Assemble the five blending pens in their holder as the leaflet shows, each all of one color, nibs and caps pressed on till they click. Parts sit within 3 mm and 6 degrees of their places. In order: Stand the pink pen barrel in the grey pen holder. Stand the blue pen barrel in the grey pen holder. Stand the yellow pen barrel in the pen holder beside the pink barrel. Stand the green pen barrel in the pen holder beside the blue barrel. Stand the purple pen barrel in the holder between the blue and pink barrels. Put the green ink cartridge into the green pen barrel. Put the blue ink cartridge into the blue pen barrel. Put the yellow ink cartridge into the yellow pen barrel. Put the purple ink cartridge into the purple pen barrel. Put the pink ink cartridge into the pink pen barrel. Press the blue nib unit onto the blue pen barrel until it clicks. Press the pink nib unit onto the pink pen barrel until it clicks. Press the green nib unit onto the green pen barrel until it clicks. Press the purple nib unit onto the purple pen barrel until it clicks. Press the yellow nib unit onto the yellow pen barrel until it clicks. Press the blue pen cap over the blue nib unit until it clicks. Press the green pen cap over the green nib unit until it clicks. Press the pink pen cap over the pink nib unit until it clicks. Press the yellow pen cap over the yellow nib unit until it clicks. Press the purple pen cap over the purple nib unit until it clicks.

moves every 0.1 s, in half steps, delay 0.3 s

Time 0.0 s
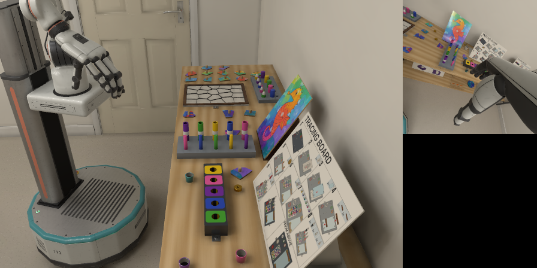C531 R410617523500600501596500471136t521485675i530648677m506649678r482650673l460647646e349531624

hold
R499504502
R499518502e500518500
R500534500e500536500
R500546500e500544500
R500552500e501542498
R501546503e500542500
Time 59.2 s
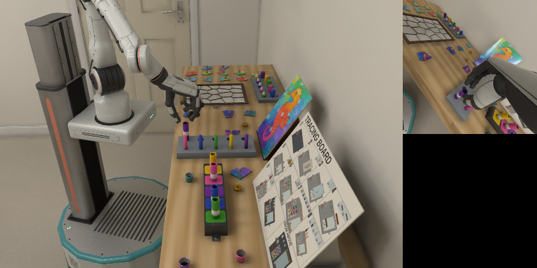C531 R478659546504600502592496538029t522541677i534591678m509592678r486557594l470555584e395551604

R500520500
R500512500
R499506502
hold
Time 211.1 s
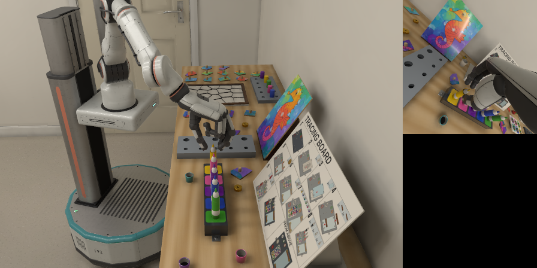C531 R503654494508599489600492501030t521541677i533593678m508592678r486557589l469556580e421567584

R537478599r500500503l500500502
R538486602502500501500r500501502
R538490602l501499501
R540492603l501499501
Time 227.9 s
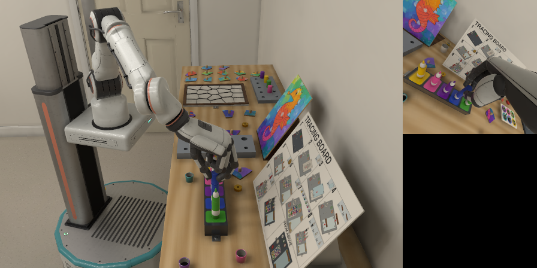C531 R503654452505600498600495500009t522552676i535583677m509583677r486561580l469560572e423571538

R496534502
hold
R496532502t503531487i496485495m499484493
R498518503t501511497i498495499m500494498
R501502503t500499500i500501500m500501500
R502500504t500499500i500501500m500501500
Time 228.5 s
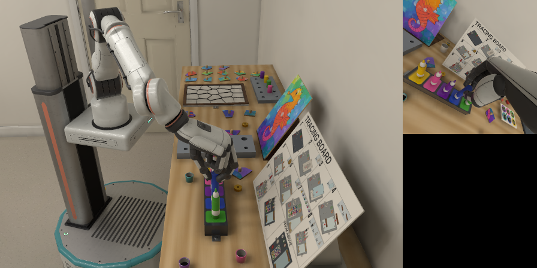C531 R503654452506600498600494500009t522553675i535584677m509583677r486561580l469560572e423571538

R501502503t500499500i500502500m500502500
Rt500499500i500502500m500502500
Rt500494500i500506500m500506500r500499502l500499502
Rt500491500i499507500m500507500r500500505l500500504
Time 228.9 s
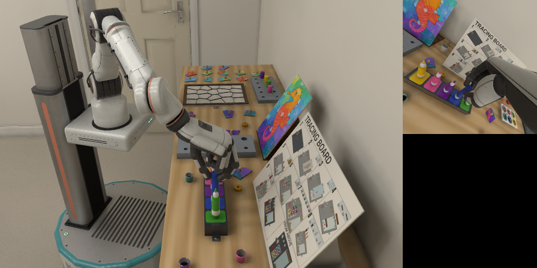C531 R503654452505600499600495500014t522550676i535586678m509585677r486561580l469560572e423571538

R499496502r500497508l501498505
R499482502t499497500i499501500m500502500r500499504l502497508
R499470502i499498500r500496506
R498464503r500497505l500500504
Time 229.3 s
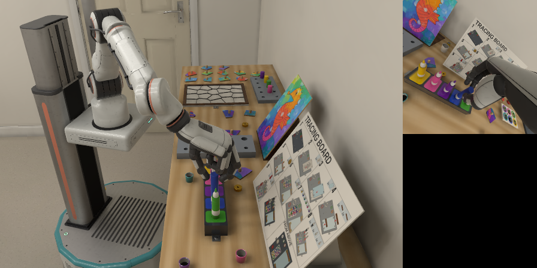C531 R503655452504600499600496500028t522543676i535593678m509591677r486561583l468559575e423571538

R498468503l500500503
R499480502r500500503
Rt500500501r500501502
R499498502r500501502l501499501
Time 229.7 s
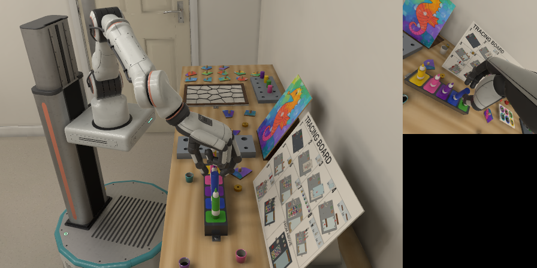C531 R503649452504600499600496500029t521542676i534592678m509592677r486556591l469556582e423570539

hold
R500496504
R504490517
R509484534
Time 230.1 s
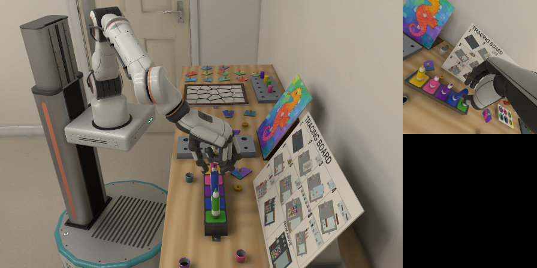C531 R503648452504600499600496500029t521541677i534591678m509592677r486557593l469556584e423570539

R517482563
R528486588
R534488601
R535490607
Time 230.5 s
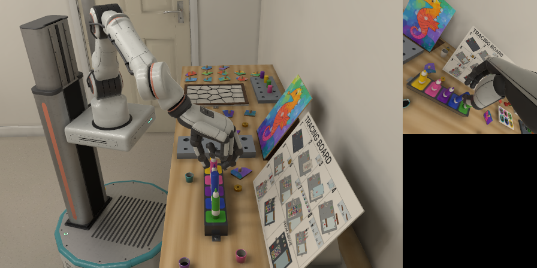C531 R504646455504600499600496500029t521541677i534591678m509592677r486557594l470555585e422568542

R534492608
R534494608
R535498607
R535498607
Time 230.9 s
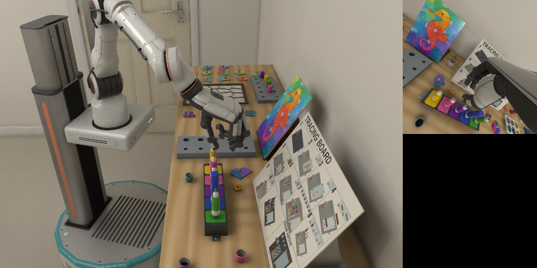C531 R512644478504600498600496500029t521542677i534591678m509592677r486557594l470555585e420560556

R535498607
R535496607
R533498606
R534498608
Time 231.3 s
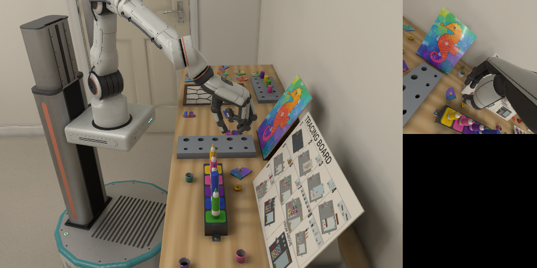C531 R520644501504600498600496500029t521542677i534591678m509592677r486557594l470555585e417555568

R535498607
R535498607503500499500
R535498607
R533498606
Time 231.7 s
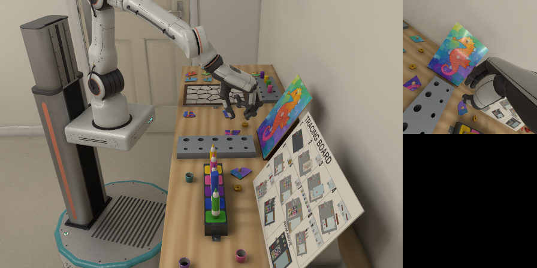C531 R528644524504600498600496500029t521542677i534591678m509592677r486557594l470555585e413553578

R533498606
R535498607
R536498605
R534498604
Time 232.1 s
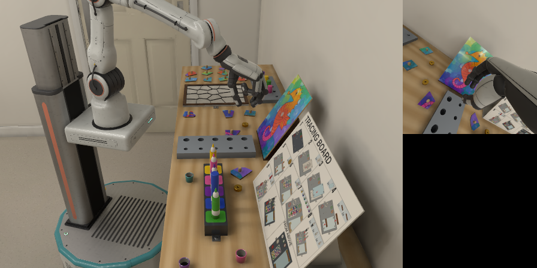C531 R536644547503600499600497500029t521542677i534591678m509592677r486557594l470555585e410552583

R533498606504498498500
R535498607
R533500606503500499500
R533498606
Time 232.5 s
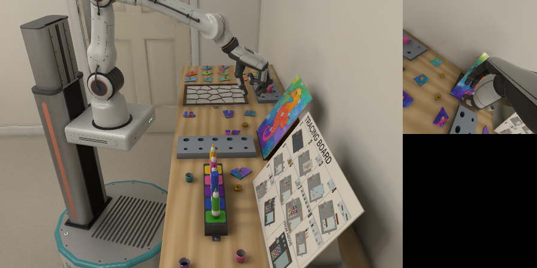C531 R543644567503600498600497500029t521542677i534591678m509592677r486557594l470555585e411552586

R532496603
R534498604
R534500604
R532500603
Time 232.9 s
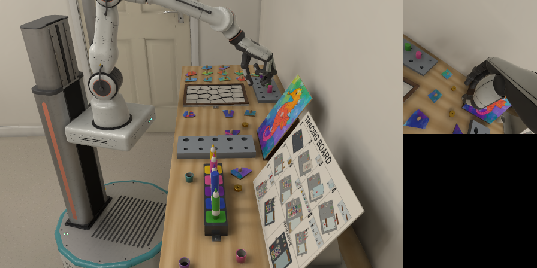C531 R552643593503600499600497500029t521542677i534591678m509592677r486557594l470555585e416553588

R532498603504500498500
R533498606
R531502605
R531504605
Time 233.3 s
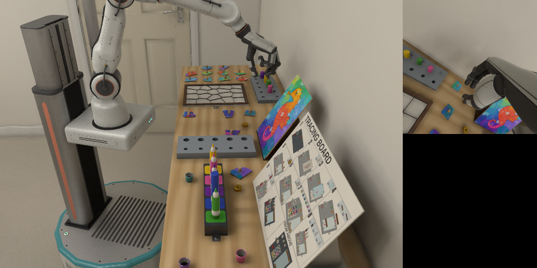C531 R559644613503600499600497500029t521542677i534591678m509592677r486557594l470555585e424555593

R532510603
R532516600
R531526597
R531536597
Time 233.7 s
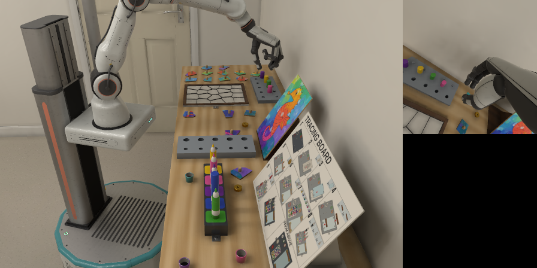C531 R567645639503600500600497500029t521542677i534591678m509592677r486557594l470555585e434560600

R528554588
R523566573
R517574553
R510574532
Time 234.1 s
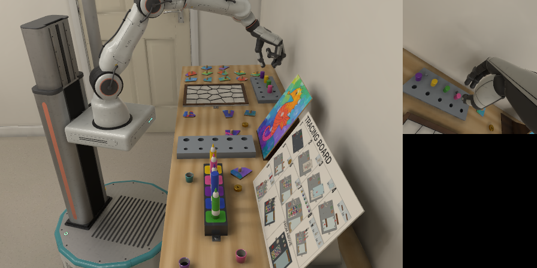C531 R575652660503600500600497500029t521542677i534591678m509592677r486557594l470555585e446568611

R503556511
R499532502
R497512498
R498506496
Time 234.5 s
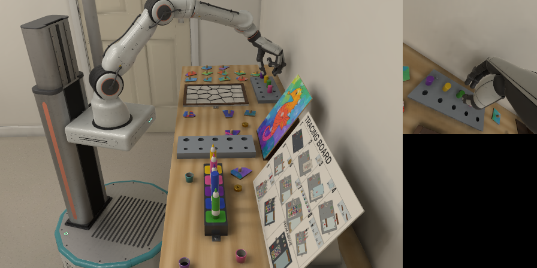C531 R578668671503600500600497500029t521542677i534591678m509592677r486557594l470555585e454577618

R499500497
hold
hold
hold
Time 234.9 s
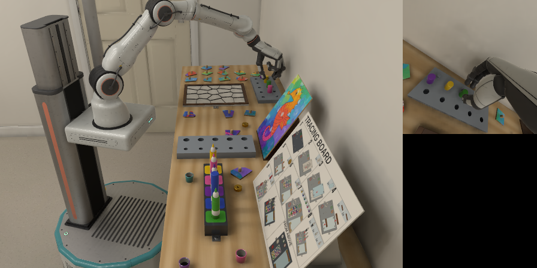C531 R578671671504600500600496500029t521542677i534591678m509592677r486557594l470555585e455578619

hold
R498498496
R497498493
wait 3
R494508499
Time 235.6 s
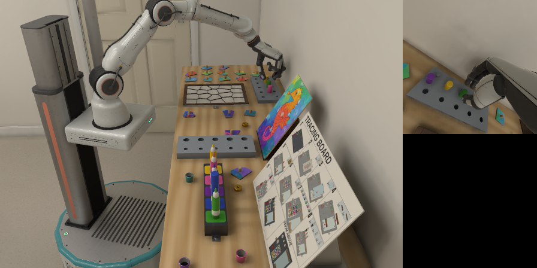C531 R579671671504600500600496500029t521542677i534591678m509592677r486557594l470555585e455578619

R492518497
R494524499
R497522501
R498516499
R497510498
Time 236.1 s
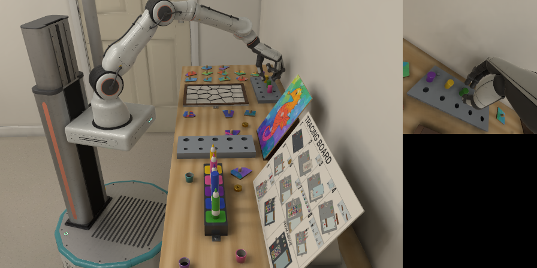C531 R578674670504600500600496500029t521542677i534591678m509592677r486557594l470555585e455578619

R497504498
hold
R498498499
hold
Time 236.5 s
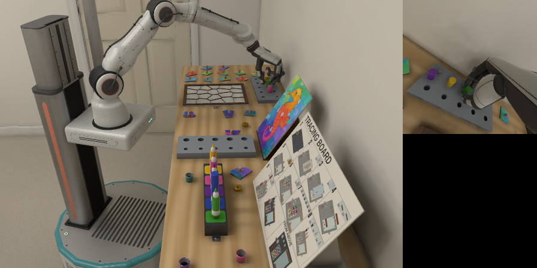C531 R578677670504600500600496500029t521542677i534591678m509592677r486557594l470555585e456579619

hold
Rt500506500i500497501m500496501
hold
R500496500t500506499i500495500m500495500
Rt500506500i500493500m500494500
R497498501i500494500m500494500
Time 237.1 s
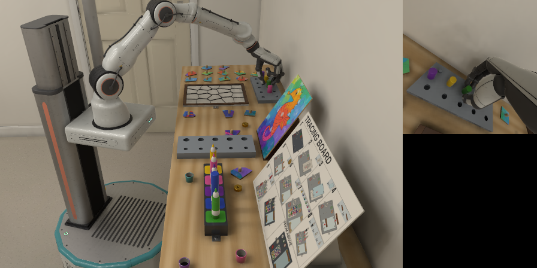C531 R578678670504600500600496500027t521543677i534591678m509591678r486557594l470555585e456579619

Rt500499500i500497500m500495500
Rt501505498i499497498m500498498r500500499l500500499
Rt501512496i499495498m500496497r500500496l500501497
Rt502517495i499494498m500495497l501501496
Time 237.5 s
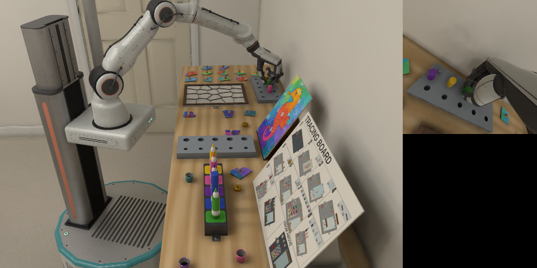C531 R578678671504600500600496500015t521548678i534584679m509585679r486557594l470555585e456580619

Rr500500496l501501496
R498490499i499492498m500493498r500500496l501501496
R498476496m500493497r500500496
R496452495t501514496r500501496l501501497
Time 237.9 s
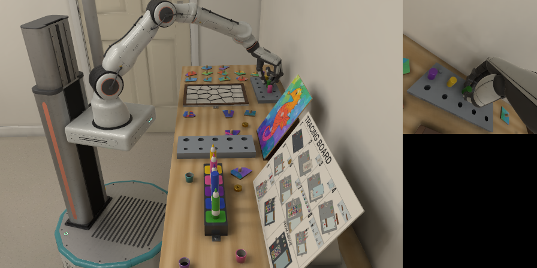C531 R578678671504600500600496500013t522550676i534584678m509585678r486557590l470556581e456580619

R496426491m499493497r500501496l500501497
R492402479
R486388458r500501496l500501497
R478388434
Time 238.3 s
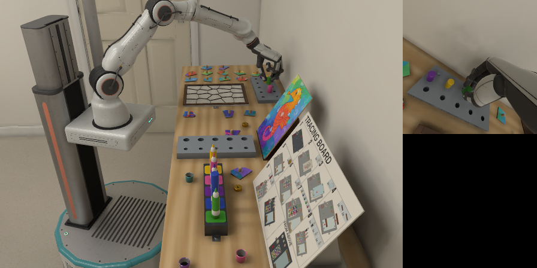C531 R578671670504600500600496500013t521550676i534583678m509584678r486557585l470558577e455578619

R470404413r499501497l500501497
R466426396501502503500i498493497r499502498
R462446384
R459464377499502502500
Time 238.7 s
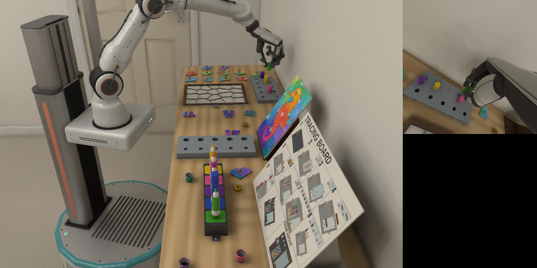C531 R575651662505600501600495500012t521550676i534583678m509584678r486558581l469559574e447570612

R457478372r500502499
R458488370499502502500
R457494372499504502500
R457498372
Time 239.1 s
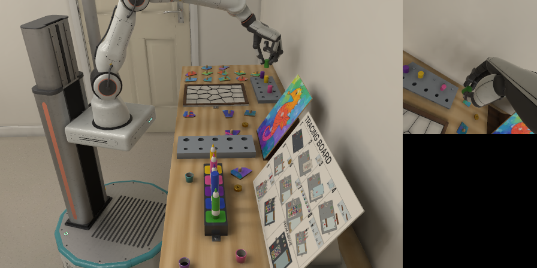C531 R566638635505600501600495499012t521550676i534584678m508584678r486560580l469559572e434560601

R458500370499502502500
R457500369499504502500
R457498372
R457498372
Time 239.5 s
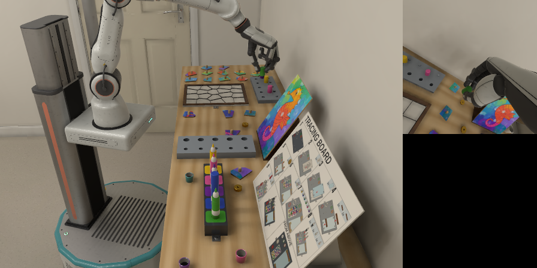C531 R558638608505600501600495497012t521550676i534584678m508584678r486561579l469559572e422554592

R458500370498504503500
R459500373
R457500372497504501500
R457498372
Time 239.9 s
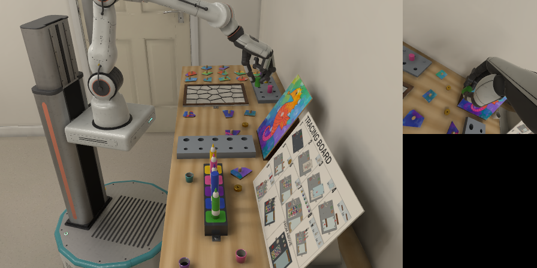C531 R549638580505600502600495495012t521550676i534584678m508584678r486561579l469559572e413552587

R457498369
R458500370499504502500
R459500373
R458500375
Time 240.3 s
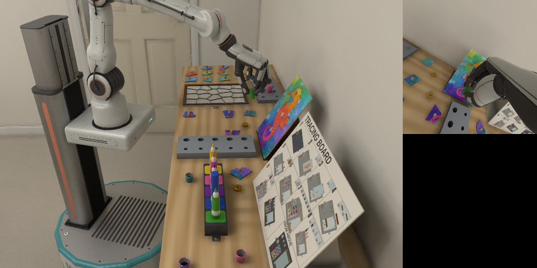C531 R541638556505600501600495493012t521550676i534584678m508584678r486561579l469559572e409552585

R457500372496502502500
R459500373496504502500
R459498373499504502500
R458500375t503515496
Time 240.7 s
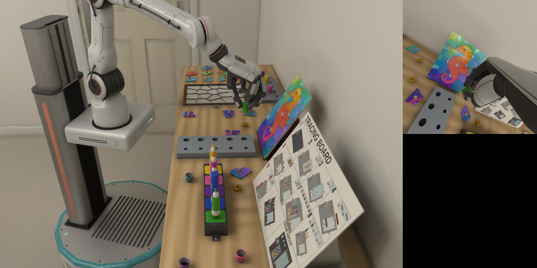C531 R531638525505600502600496491012t521550676i534584678m508584678r486561579l469559572e411553580

R456500374497502501500
R460500376497504501500
R459500373
R459502373
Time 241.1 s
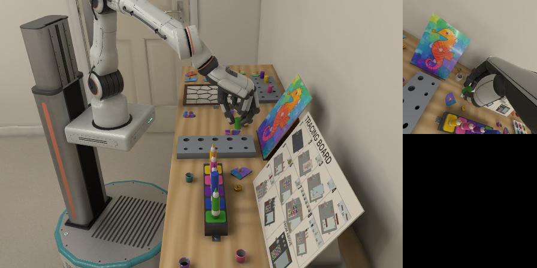C531 R522638498504600501599496490012t521550676i534584678m508584678r486561579l469559572e416555571

R459502377
R458504379497502501500
R459508380
R463514392
